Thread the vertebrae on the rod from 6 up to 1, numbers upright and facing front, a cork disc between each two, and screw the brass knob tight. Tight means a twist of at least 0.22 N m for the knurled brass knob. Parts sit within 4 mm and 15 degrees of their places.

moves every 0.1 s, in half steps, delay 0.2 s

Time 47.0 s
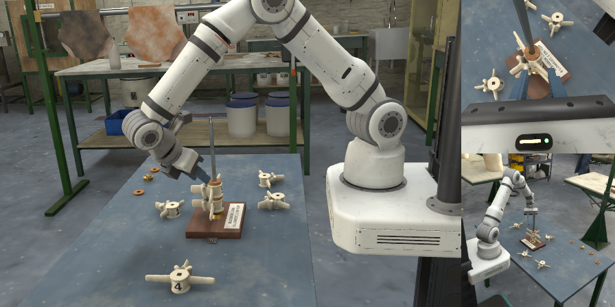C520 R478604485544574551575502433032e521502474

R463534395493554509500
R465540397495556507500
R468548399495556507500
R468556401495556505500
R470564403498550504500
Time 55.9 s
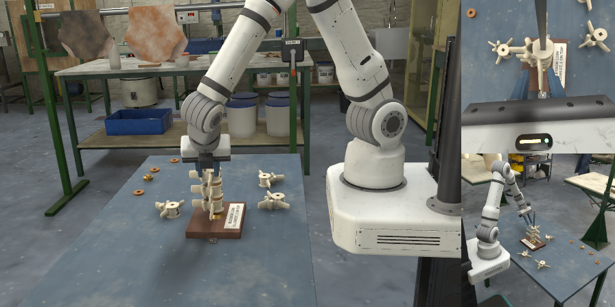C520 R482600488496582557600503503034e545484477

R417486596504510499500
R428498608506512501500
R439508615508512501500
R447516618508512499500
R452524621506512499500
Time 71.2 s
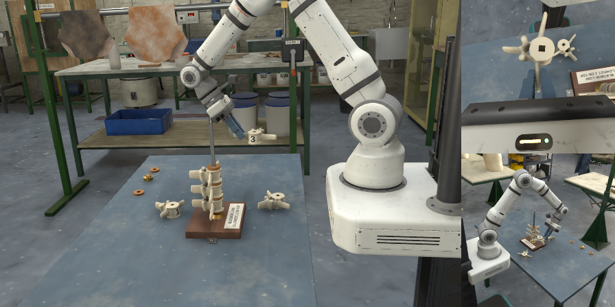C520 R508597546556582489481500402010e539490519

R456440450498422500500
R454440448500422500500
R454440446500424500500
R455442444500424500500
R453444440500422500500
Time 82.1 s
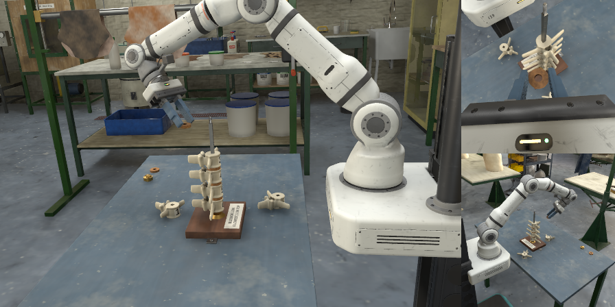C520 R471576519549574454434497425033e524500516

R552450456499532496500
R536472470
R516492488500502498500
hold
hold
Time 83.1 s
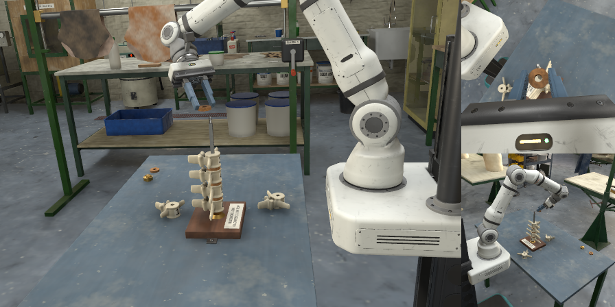C520 R484563506531571437410500455033e545485511

R513506477
R508508485
R503512492
R501516496
R500520500
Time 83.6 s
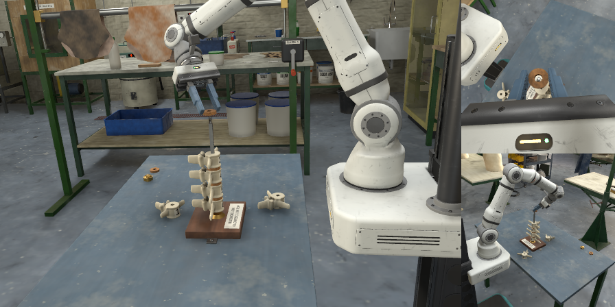C520 R487564500531571437410500455033e548483508

R502524500
R500528500
R500536500
R500560500
R500580500
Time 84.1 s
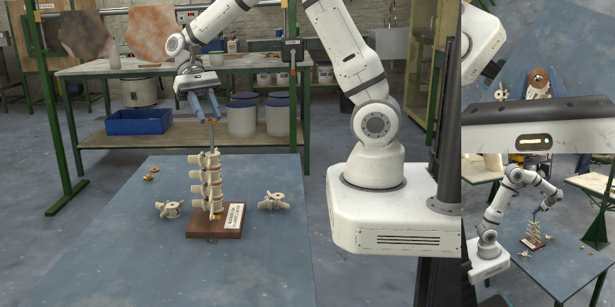C520 R487571499531571437411500455033e546484509

R500576502
R500556502
R502536500
R502524498
R500512500
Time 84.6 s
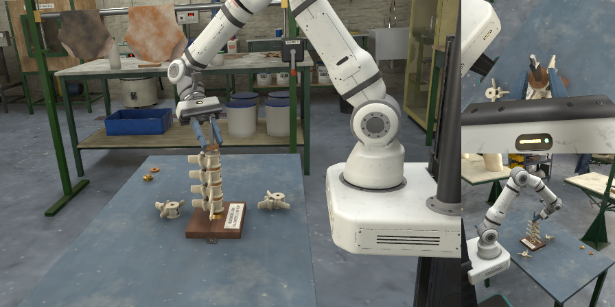C520 R488588499532571437411500455033e539488511

hold
hold
hold
R500500500500500500513
hold
R500498498
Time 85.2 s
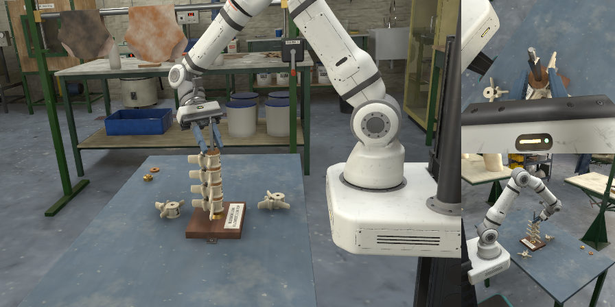C520 R488590499531571437411500455033e537489512

hold
hold
hold
R492488517
R485476538500500500486
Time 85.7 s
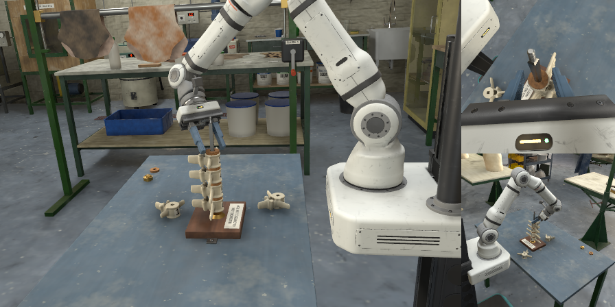C520 R488590499531571437411500455046e537489512

R487470571
R498474595
R523496604500502500500
R548524597
R567550575502506500500
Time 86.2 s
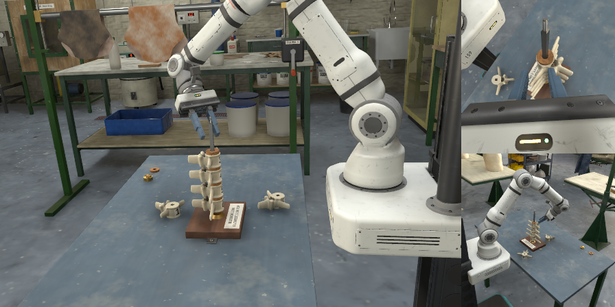C520 R486584515531571437410500456032e537491517

R576570552502508500500
R581580532502508500500
R580586518504508501500
R578590506504510501500
R577592498504510501500
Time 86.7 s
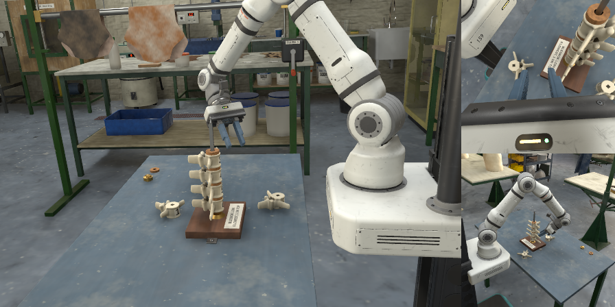C520 R505600531527571435408500461032e541492528

R574594491502508500500
R566590486502506500500
R548570486
R527544491
R511520495
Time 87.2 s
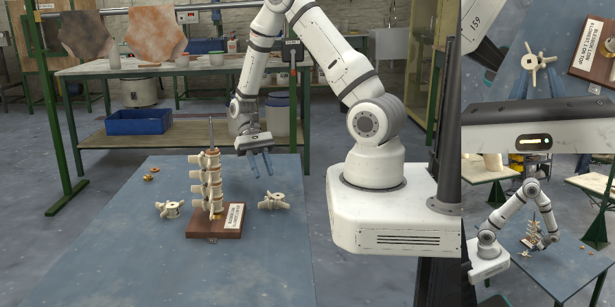C520 R523625529522572435405500468032e541497538

hold
hold
hold
hold
R502518502
R502538502500502500500
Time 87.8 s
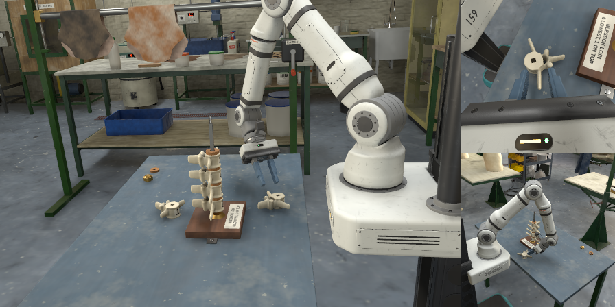C520 R526629528522573435405500468032e539500541

R502546502
R500540500500502500490
R500528498
R500518500
hold
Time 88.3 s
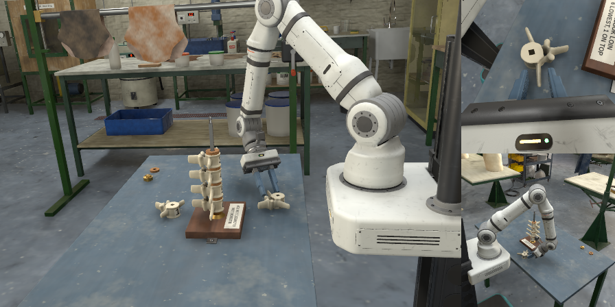C520 R526638528521573435405500469032e535506545

hold
R500500500502500500478
hold
hold
hold
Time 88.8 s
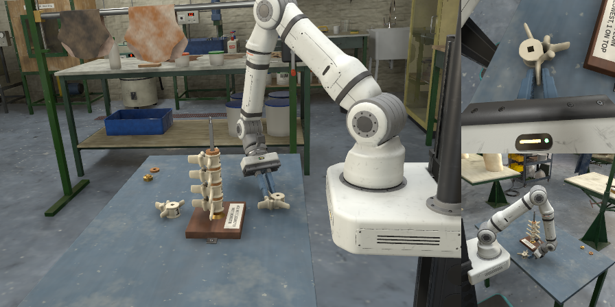C520 R526639529521573435405500470009e534508546

hold
hold
R500476498
R498450498
R492414499500502500500
R484390498500506500500
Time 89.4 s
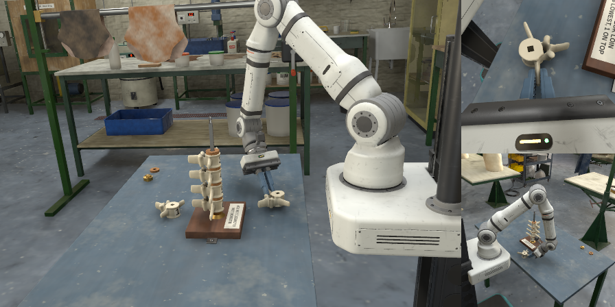C520 R526636528521573435405500470008e535506545

R474376499500512500500
R468374496500520500500
R460376497500524500500
R454376496498526500500
R448378495498528500500
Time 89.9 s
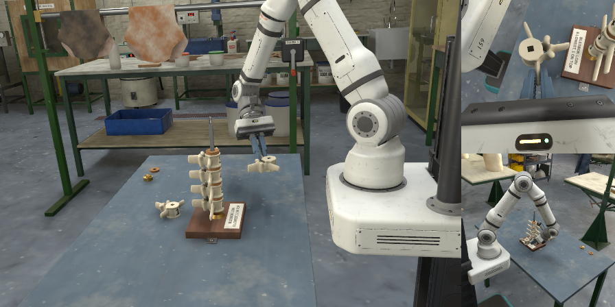C520 R520607528514574434402500480008e549489531

R444380495498528500500
R438382492500528500500
R431386487498528500500
R420394478498526500500
R411410467498526500500
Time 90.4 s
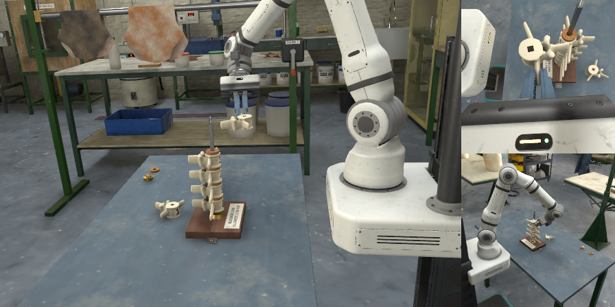C520 R505575526497574433400500505008e564479516

R404444448498522502500
R406478434498518502500
R431504443
R458514462
R484512482
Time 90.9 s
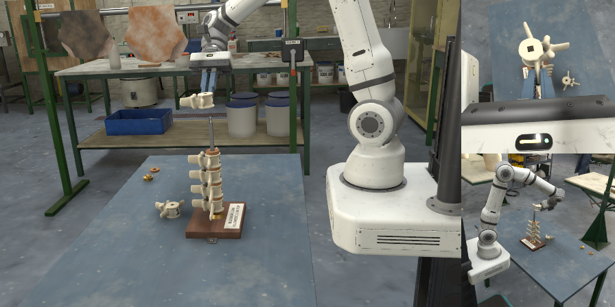C520 R483559514485574434403501523008e565477509

R495506495500502500500
hold
hold
R512500500502500502500
R522500499501500504500
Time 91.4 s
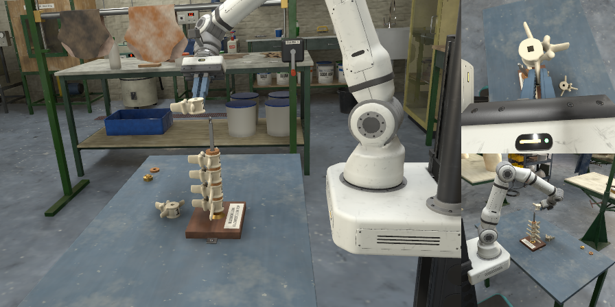C520 R479562511484574434403501524008e562478509

R531502498501500506500
R530504500503500506500
R526506499
R518506498502500502500
R508510499
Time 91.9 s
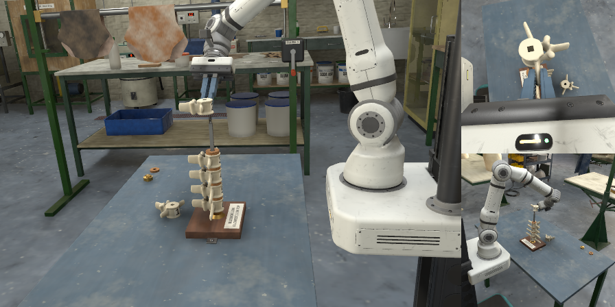C520 R485562511481574436403496525008e567476507

R502516500
R500520500
R500522500
R500526500
R500534500
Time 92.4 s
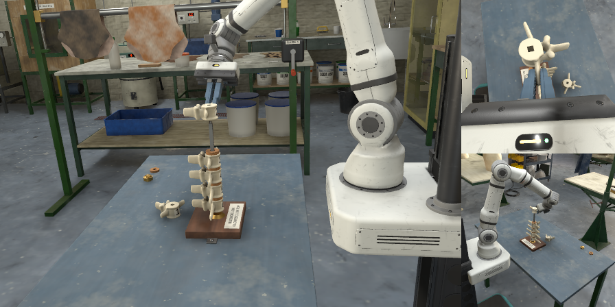C520 R487566510480574436403495524008e568476506

R500554500
R500572500
R500570500
R500552500
R502534500
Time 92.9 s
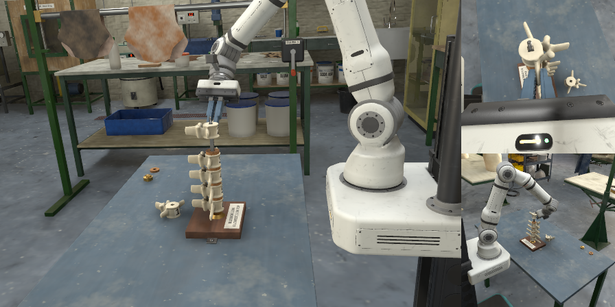C520 R487578510480574436403495524008e562478510

R500522500
R500512500
hold
hold
hold
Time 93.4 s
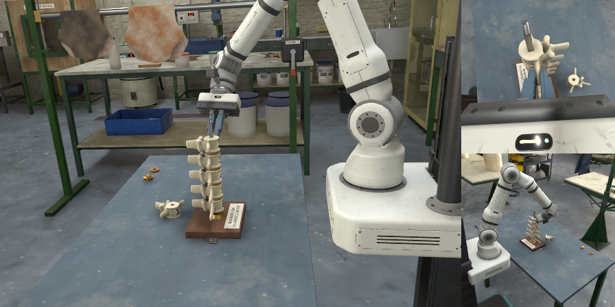C520 R487587510480574436403495524008e557480513

R500500500500500500513
hold
R500498500
hold
hold
hold
